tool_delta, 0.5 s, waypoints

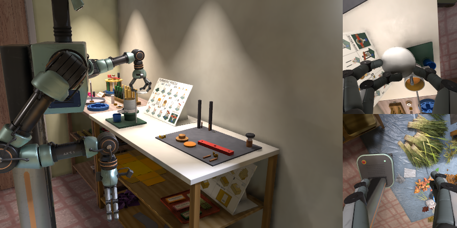R -212 601 926, 2 100 -6, 27 -6 -96, 126, tips 0 -75 146, 12 74 147, -12 74 147. L -196 367 1876, 5 99 9, -96 8 -26, 40, tips 0 35 133, 12 -42 138, -12 -2 128. Base. Camera 1426, 0 27 96, 100 -1 0

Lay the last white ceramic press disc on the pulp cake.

R500500500t500500500i500500500m500500500 L412540479501499499485t500491497i500515496m500500500 B500500500
